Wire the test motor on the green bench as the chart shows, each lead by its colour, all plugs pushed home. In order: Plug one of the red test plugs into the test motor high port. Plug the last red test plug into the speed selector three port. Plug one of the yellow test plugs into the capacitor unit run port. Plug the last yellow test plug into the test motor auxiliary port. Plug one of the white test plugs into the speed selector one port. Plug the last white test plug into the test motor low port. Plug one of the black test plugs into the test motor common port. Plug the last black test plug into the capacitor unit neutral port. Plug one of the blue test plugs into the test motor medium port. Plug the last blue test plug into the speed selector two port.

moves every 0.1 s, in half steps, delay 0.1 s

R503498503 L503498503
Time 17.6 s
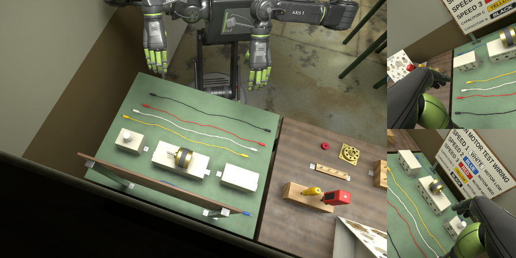C568 R478672389500600500510500400096t515488623i521606624m504606625r487607622l472604602e429662459 L557678376499600500491500600096t515512623i521394624m504394625r487393622l472396602e631642413

R503492503 L503492503
R503478503e500484500 L503478503e497482499
R501460502e500466500 L501462502e497464499
R501450502e500454500 L501450502e496452501
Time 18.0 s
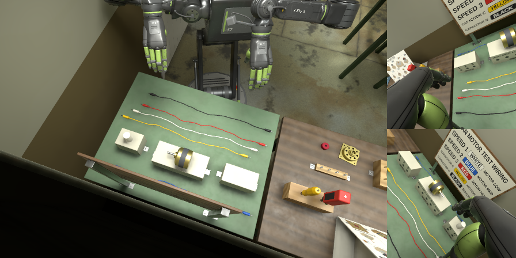C568 R478669389500600500510500400096t515488623i521606624m504606625r487607622l472604602e429660459 L557675376499600500491500600096t515512623i521394624m504394625r487393622l472396602e631641413

R503450501e501454502 L503450501e496454501
R503450503e500456500 L503452503e498456501
R503456503e497462499 L501458504e497458499
R501470504e495472498 L501470504e501462496
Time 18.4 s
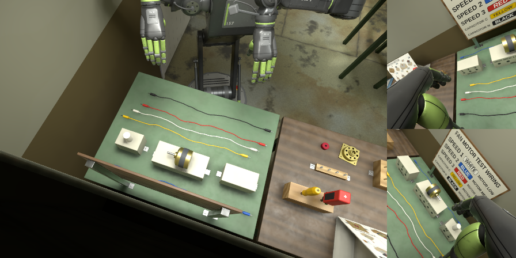C568 R478659389500600500510500400096t515488623i521606624m504606625r487607622l472604602e429650459 L557665376500600500491500600096t515512623i521394624m504394625r487393622l472396602e631631413

R501486502 L503486503
hold
hold
L501494504
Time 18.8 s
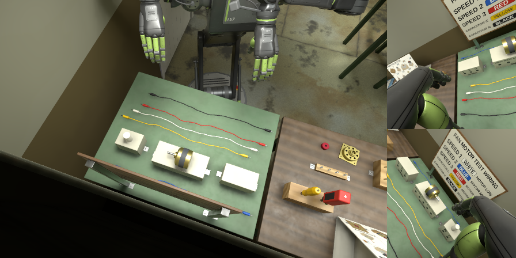C568 R478657389500600501510501400096t515488623i521606624m504606625r487607622l472604602e428646459 L557663376500600500491500600096t515512623i521394624m504394625r487393622l472396602e631626413

hold
R503496503
R505498502499500498500
R510500499499500492500
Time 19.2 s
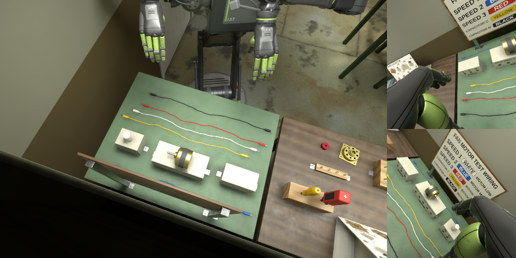C568 R478656389501600500510500400096t515488623i521606624m504606625r487607622l472604602e428646459 L557662376499600500491500600096t515512623i521394624m504394625r487393622l472396602e631626413

R516500497497502486500
R523500494497502478500
R531500491496502470500
R538498487497502461500
